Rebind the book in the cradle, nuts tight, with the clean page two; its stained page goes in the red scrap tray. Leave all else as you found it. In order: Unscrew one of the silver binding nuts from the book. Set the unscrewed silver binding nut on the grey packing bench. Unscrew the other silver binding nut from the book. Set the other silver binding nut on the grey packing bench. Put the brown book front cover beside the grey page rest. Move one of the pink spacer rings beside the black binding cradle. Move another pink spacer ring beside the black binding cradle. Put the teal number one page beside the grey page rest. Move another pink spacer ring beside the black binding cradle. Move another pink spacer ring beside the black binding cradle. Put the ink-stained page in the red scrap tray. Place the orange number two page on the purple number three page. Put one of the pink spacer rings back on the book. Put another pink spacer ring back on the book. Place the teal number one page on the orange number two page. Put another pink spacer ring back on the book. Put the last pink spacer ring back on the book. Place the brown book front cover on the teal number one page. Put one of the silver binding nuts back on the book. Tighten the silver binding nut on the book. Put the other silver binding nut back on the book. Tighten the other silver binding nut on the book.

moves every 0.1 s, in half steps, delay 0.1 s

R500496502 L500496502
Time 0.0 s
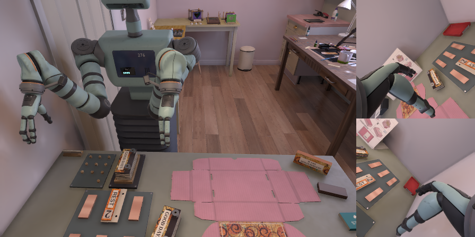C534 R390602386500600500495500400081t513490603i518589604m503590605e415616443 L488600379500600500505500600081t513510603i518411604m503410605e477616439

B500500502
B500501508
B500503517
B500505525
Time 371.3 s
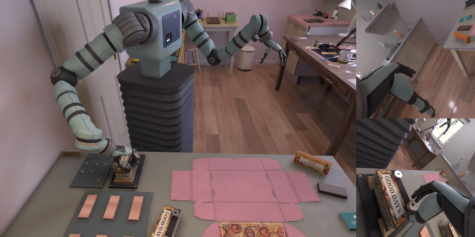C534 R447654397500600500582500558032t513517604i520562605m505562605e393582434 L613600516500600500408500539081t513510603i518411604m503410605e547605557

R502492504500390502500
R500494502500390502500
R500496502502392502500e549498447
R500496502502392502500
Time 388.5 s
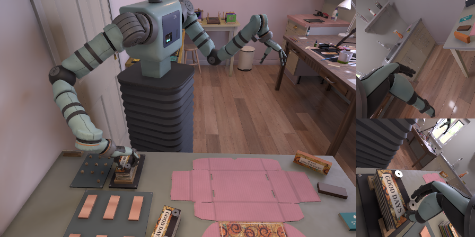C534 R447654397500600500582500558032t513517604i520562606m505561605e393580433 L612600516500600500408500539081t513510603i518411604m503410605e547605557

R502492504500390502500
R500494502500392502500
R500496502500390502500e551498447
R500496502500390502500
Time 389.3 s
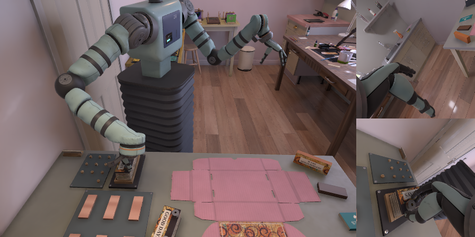C534 R447654398500600500434500575032t513517604i520562606m505561605e410579414 L613600516500600500408500539081t513510603i518411604m503410605e547605557

R498498504500392500500
R498496504500392500500e486522526
R500496504500398500500t500502501i500497500m500498501
R500496502498418500500t500503500m500499500
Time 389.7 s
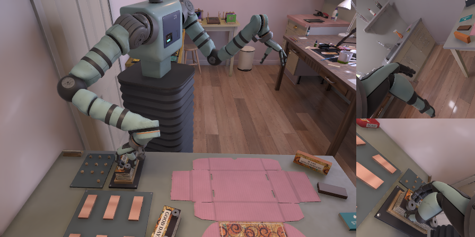C534 R447654398500600501400500503032t513517604i520562606m505561605e407583419 L613600516500600500408500539081t513510603i518411604m503410605e547605557

R498498502498444500500t500508499i499495499m500497499e475516536
R498502504500472500500t500504500i500495500m500496500
R498504504500492500500t500504500i500495500m500496500
R500502502t500502500i500496500m500496500
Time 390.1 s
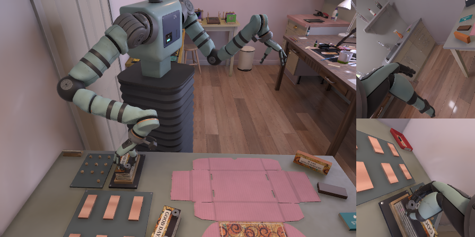C534 R447654398500600500406500467022t513523604i520556605m505558605e404585424 L613600516500600500408500539081t513510603i518411604m503410605e547605557

R500498502500504500500t500503500i500495500m500495500
R500496502500520500500t500499500i500499500
R500496502498544500500m500498500
R500498502498574500500t500505499i499497499m500499499
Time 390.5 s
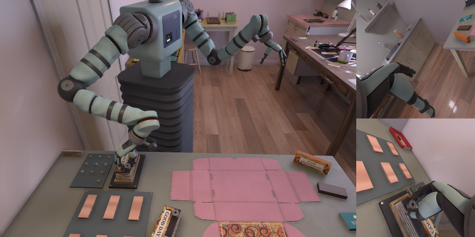C534 R447655398500600500403500478019t513523605i520554606m505554605e406585421 L613600516500600500408500539081t513510603i518411604m503410605e547605557

R500498502500598500500t501510497i499495498m500497498
R500496502500606500500t501514496i499493498m500495498e521482470
R500494500500608500500i499493498
R500494502500610498500i499492498
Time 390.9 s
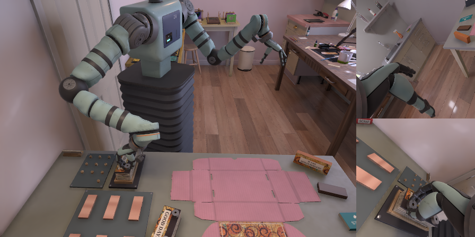C534 R447655398499600500412500548015t512525604i520554605m506553604e410581415 L613600516500600500408500539081t513510603i518411604m503410605e547605557

R500494502500610498500t503511497e488496508
R498496502500608500500
R498496502500608500500
R498498502500608500500
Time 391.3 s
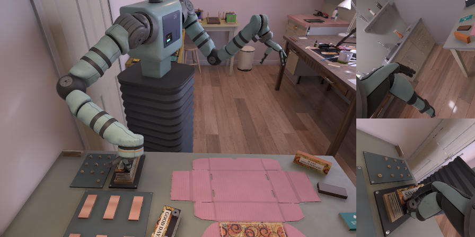C534 R448655398500600500477500597015t512525604i521553605m506553605e406580418 L613600516500600500408500539081t513510603i518411604m503410605e547605557

R498498502498608500500e457510549
R498498502498608500500
R496496502498608500500
R498496504498606500500
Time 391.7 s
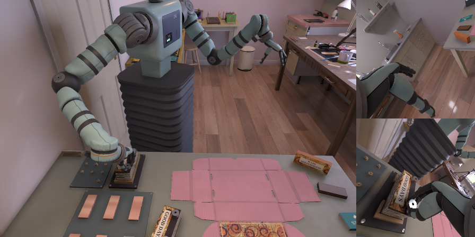C534 R447655397499600500557500582015t512525604i521553605m506552604e396581431 L613600516500600500408500539081t513510603i518411604m503410605e547605557

R498498504498606498500
R498498504498608498500
R498496504498604500500e470514591
R500496504498582500500
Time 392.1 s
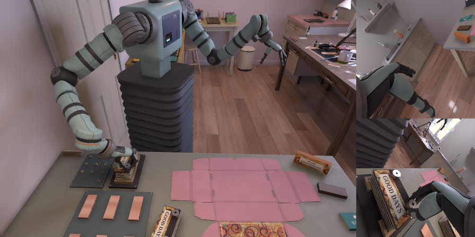C534 R447655397499600501599501514015t512525604i521553605m506552604e387584450 L613600516500600500408500539081t513510603i518411604m503410605e547605557

R502498504498556498500t503509498i498494498m500497499
R502498502498530500500t501503500i499498500m500499500
Rt500499500i500501500m500501500
R502496502500500500500t500499500i501501500m500502500
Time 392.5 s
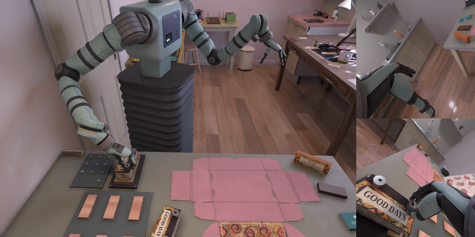C534 R447655397500600500597500477016t512524604i520554606m506553605e386585456 L613600516500600500408500539081t513510603i518411604m503410605e547605557

Rt500498500i500502500m500502500
Rt500498500i500503500m500503500
Rt500495500i500507500m500506500
Rt500495500i500506500m500506500
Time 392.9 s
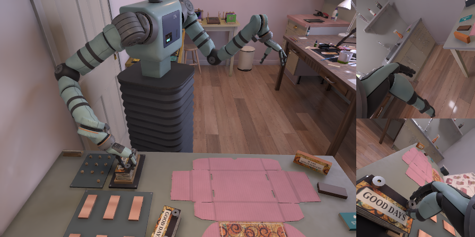C534 R447655397500600500597500477021t512522604i521556606m506556605e386585456 L613600516500600500408500539081t513510603i518411604m503410605e547605557

Rt501496500
Rm500503500
Ri499500499
Rt500499500
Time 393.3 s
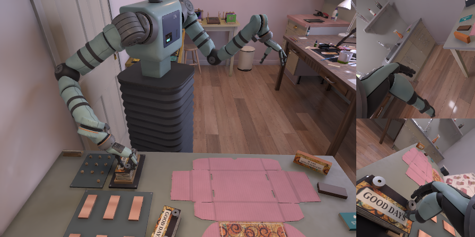C534 R447655397500600500597500478031t513518604i520561605m506562605e386585456 L613600516500600500408500539081t513510603i518411604m503410605e547605557

hold
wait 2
R500496502500478500500
R498496502500454500500
R500496502500426500500
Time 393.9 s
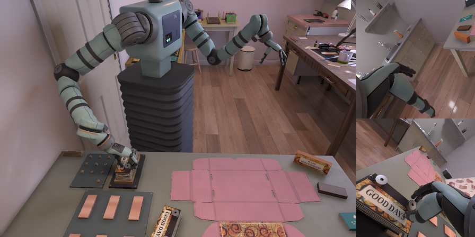C534 R447654398500600500600500494032t513517604i520561605m506562605e387584452 L613600516500600500408500539081t513510603i518411604m503410605e547605557

R502496502500402500500
R502496500500392500500
R502494500500392500500
R502492502500392502500
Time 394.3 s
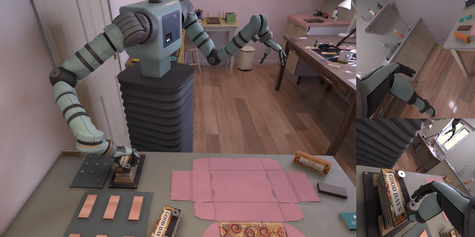C534 R447654397501600500575500566032t513517604i520561605m506562605e393581434 L613600516500600500408500539081t513510603i518411604m503410605e547605557

R502494504500390502500e551492425
R500496502500388502500
R500496502500390502500
R500496502500390502500
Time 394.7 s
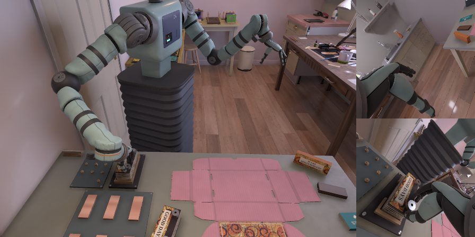C534 R447654398501600500502500600032t513517604i520561605m506562605e403579420 L613600516500600500408500539081t513510603i518411604m503410605e547605557

R498496502500390502500e537502469
R498496504500392502500
R500496504500392502500
R500496504500392500500e508510500
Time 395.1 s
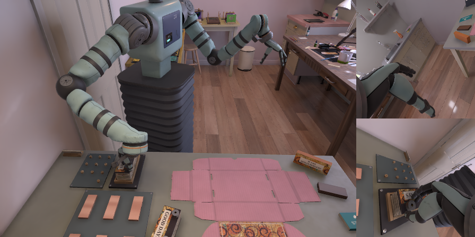C534 R447654398500600500427500568032t513517604i520561605m506562605e410579414 L613600516500600500408500539081t513510603i518411604m503410605e547605557

R500496502500392500500
R498498504500392500500e483524530
R498498504500396500500t500503500i500499500m500498500
R498496504498418500500i500500501m500499500
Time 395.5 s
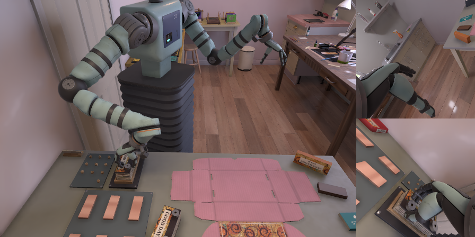C534 R447654398500600501400500493031t513517604i520561605m506562605e406584420 L613600516500600500408500539081t513510603i518411604m503410605e547605557

R498498504498444500500t501507499i500498500m500497500e475516536
R500502502500472500500t500503500i500497500m500496500
R500504502500492500500t500504500i500491500m500491500
Ri500496500m500496500
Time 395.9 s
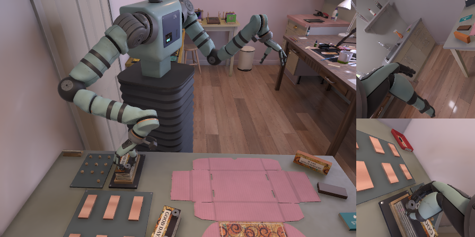C534 R447654398499600500406499467022t513522604i520558605m506557605e404586425 L613600516500600500408500539081t513510603i518411604m503410605e547605557

R500498502500504498500t500503500i500495500m500496500
R498498502500520498500t500499500i500499500m499500500
R498496504498540500500t500505499i500496499m499497499
R500496502500568500500t501512497i499494498m499494498
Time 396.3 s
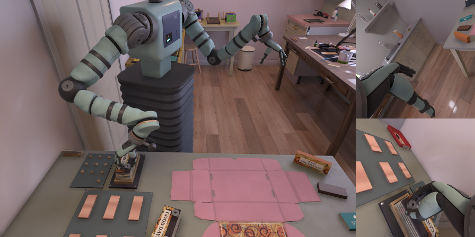C534 R447655398500600500402500481019t513523604i520554605m505554605e405586423 L613600516500600500408500539081t513510603i518411604m503410605e547605557

R502498502500590500500t501511497i499495498m500495498
R500496500500598500500t501507498i499496499m500497499e523480466
R500496502500600500500t502508498
R500496502500600500500t502510497i499494498m500496498
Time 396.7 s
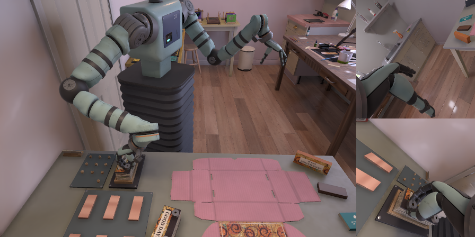C534 R447655398500600500414500551016t512525604i520554605m505553605e410582416 L613600516500600500408500539081t513510603i518411604m503410605e547605557

R498496502500596500500t502511497m500495498e496494500
R498496502500576500500t502513496i499493498m500494498
R498496502500552500500t501510497i499495498m500496498
R500496502500526500500t500503500i499498500m500499500
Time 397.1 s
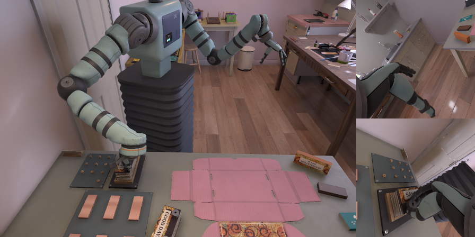C534 R447655398499600500456500590015t513525604i521554605m505553604e408581416 L613600516500600500408500539081t513510603i518411604m503410605e547605557

Rt500499500i500501500m500501500
Rt500498500i500501500m500501500
Rt501498500i500502500m500502500
Rt500498500i500503500m500503500
Rt500495500i500506500m500506500
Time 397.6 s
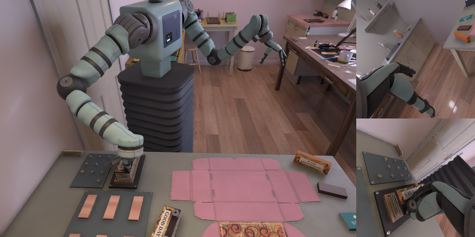C534 R447655397499600500459500591020t512523604i521556605m505555605e408580416 L613600516500600500408500539081t513510603i518411604m503410605e547605557

hold
Rt500496500m500504500
hold
Ri499501500m500501500
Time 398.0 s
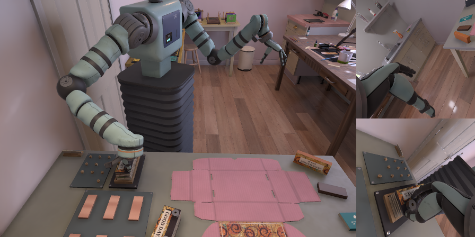C534 R447655397499600500459500591031t512518604i520562605m505561605e408580416 L613600516500600500408500539081t513510603i518411604m503410605e547605557

hold
Rt500499500
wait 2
R498496502500482498500
R498494502500460498500
R498494502500434500500e508504496
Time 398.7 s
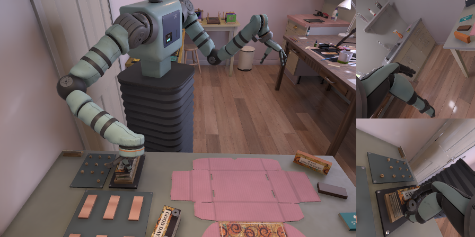C534 R447654397500600500446500584032t512517604i520562605m505561605e409580416 L613600516500600500408500539081t513510603i518411604m503410605e547605557

R498494502500412500500
R500494504500402500500
R500494504498400500500e492518518
R498496504498400500500e484510520
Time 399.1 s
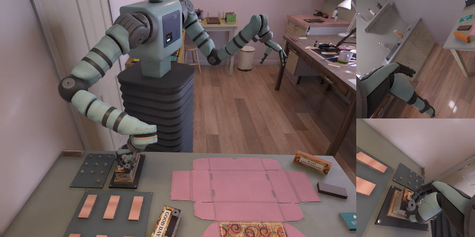C534 R447654398500600500404500528032t512517604i520562605m505561605e409582417 L613600516500600500408500539081t513510603i518411604m503410605e547605557

R498496504500404500500t501502500i500498500m501498500
R498496504500424500500i500499500m501500500
R500498502500450500500t501507500i500497500m500497500
R500500502500474500500t500504500i500496500m500496500
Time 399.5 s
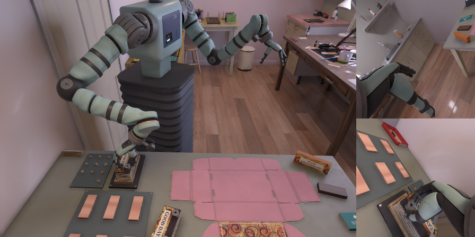C534 R447654398500600501404500471028t513520604i520560605m506560605e404584422 L613600516500600500408500539081t513510603i518411604m503410605e547605557

R500502502t500505500i500491500m500491500
Ri500496500m500496500
R500498502498504500500t500503500i500496500m500496500
R500496502498520500500t500501500i500499500m499500500
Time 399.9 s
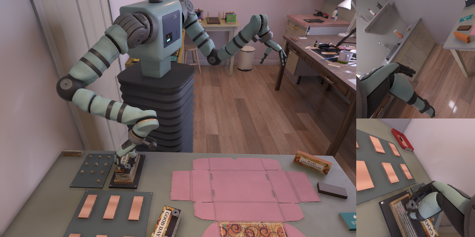C534 R447655398500600500405500468019t513523604i520555605m505554605e404584423 L613600516500600500408500539081t513510603i518411604m503410605e547605557

R500496502500540500500t501507498i500496499m500497499
R500498502500566500500t501513496i499493498m500494498
R500498502500588500500t502514495i499492497m500494497e525488470
R500496500500598500500t502514496i499491498m500493498
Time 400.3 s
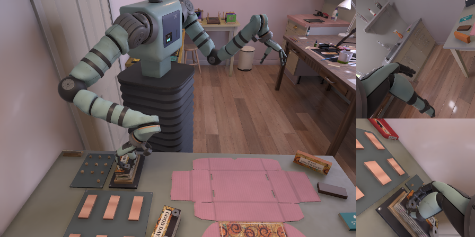C534 R447655398500600500401500514015t512526604i520554605m505552604e408583418 L613600516500600500408500539081t513510603i518411604m503410605e547605557

R500496500500600500500
R498496502500602500500e502490490
R498496502500598500500
R498496500500578498500
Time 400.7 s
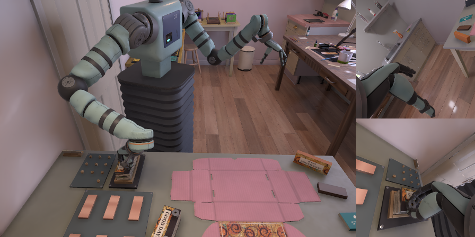C534 R447655398500600500438500578014t512525604i521553605m506552605e409580415 L613600516500600500408500539081t513510603i518411604m503410605e547606557

R498496500500552498500t503511497i499494498m499496498
R498498502500528500500t501504499i499498499m500498499
Rt500499500i500501500m500501500
R500496502t500499500i500501500
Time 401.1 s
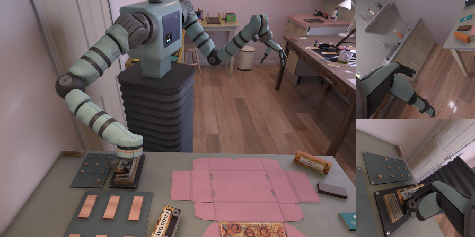C534 R447655398500600500459500591016t511524604i520554605m506553605e408579416 L613600516500600500408500539081t513510603i518411604m503410605e547606557

Rt500498500i500502500m500502500
Rt500498500i500502500m500502500
Rt501494500i500507500m500507500
Rt501494500m500508500
Rm500506500
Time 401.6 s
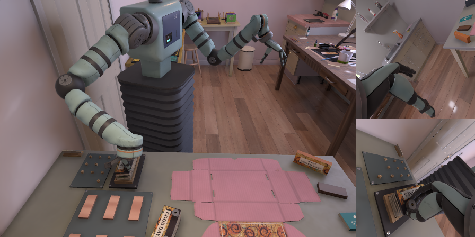C534 R447654397500600500459500591025t512520604i521559606m506557605e408579415 L613600516500600500408500539081t513510603i518411604m503410605e547606557

Ri499502500
hold
hold
hold
R498498502500482500500
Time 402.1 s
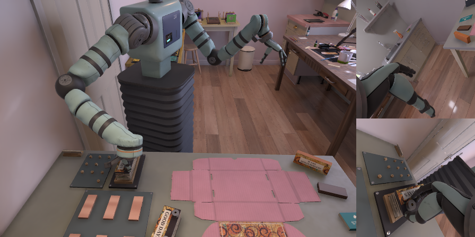C534 R447654397500600500459500591032t512517604i520562606m506562605e408579415 L613600516500600500408500539081t513510603i518411604m503410605e547606557

R498496502500458500500
R500496502500432500500e510508498
R500496502498412500500
R500494504498402500500
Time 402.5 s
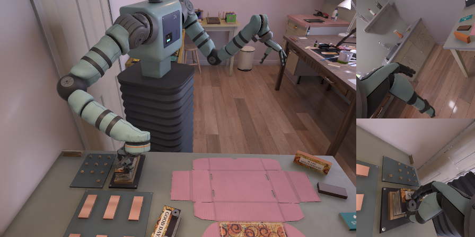C534 R447654397500600500421500562032t512517604i520562606m506562605e410580415 L613600516500600500408500539081t513510603i518411604m503410605e547605557

R498494504500400500500e490514516
R498496504500400500500
R498496504500406500500t501502501i500497500m500497500
R498494504498426500500t501503500m500499500e473520540
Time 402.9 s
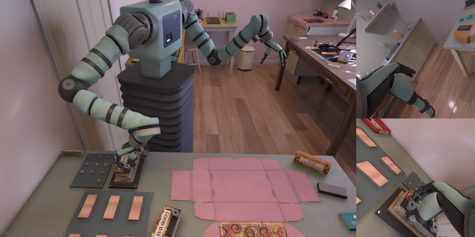C534 R447654398500600501400500491032t512517604i520561606m506561605e406583420 L613600516500600500408500539081t513510603i518411604m503410605e547605557

R498496502498448500500t501507499i500495499m500496499
R500500502500472500500t500504500i500495500m500496500
R500504502t500503500i500495500m500495500
Rt500502501i500496501
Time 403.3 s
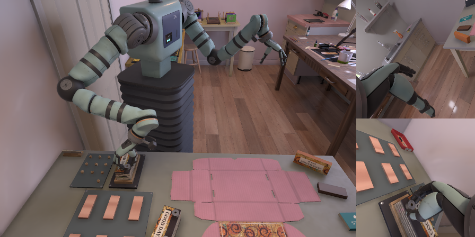C534 R447654398500600501406500467021t513522604i520556605m506557605e403585424 L613600516500600500408500539081t513510603i518411604m503410605e547605557

R500498502498504500500t500503500i500495500m500495500
R500496502498520500500t500501500m500495500
R500496502500540500500t500505498i500496498m500498499
R500498502500566500500t501511497i499495498m499497498
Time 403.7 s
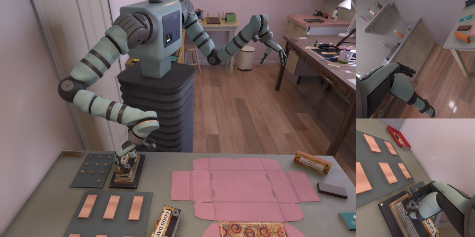C534 R447655398500600500402500482018t512522604i520552606m506553605e405585422 L613600516500600500408500539081t513510603i518411604m503410605e547605557

R500498502500588500500t502517495i499493497m499495497e527486466
R500496502500598500500t503515496
R500496502500600500500t503515496i499492498m500493498
R500496502500600500500e502488490
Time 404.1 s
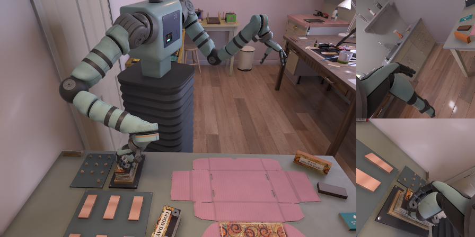C534 R447655397500600500414500550015t512525604i520552605m505553605e410581416 L613600516500600500408500539081t513510603i518411604m503410605e547605557

R498494502500596500500
R498496502500576500500m500493497
R500496502500552498500t502511497i499494498m500495498
R500496502500528498500t501504499i499498499m500498499
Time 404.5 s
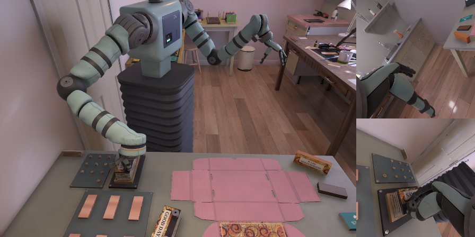C534 R447655397500600500456500590015t512525604i521552605m506553605e408580416 L613600516500600500408500539081t513510603i518411604m503410605e547605557

Rt500499500i500501500m500501500
Rt500499500i500502500m500501500
Rt500498500i500502500m500502500
Rt500498500i500503500m500502500
